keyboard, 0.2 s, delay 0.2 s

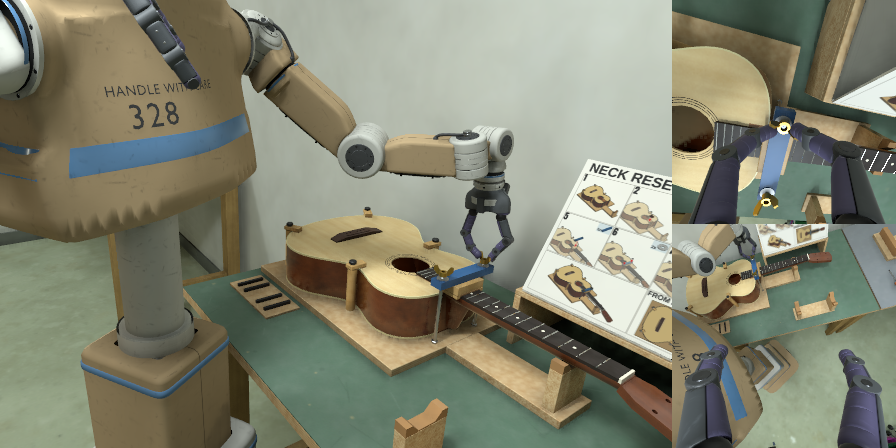R -151 26 514, 48 83 29, 34 13 -93, 126, tips 0 -74 146, 0 74 147. L 332 419 975, 10 100 0, 77 -7 -64, 14, tips 0 15 144, 0 -15 145. Base. Camera 612, 1 35 94, 100 -4 0

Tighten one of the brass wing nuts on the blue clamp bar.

L> i2 e23 x14 thumb 0 10 6 index 0 -14 8
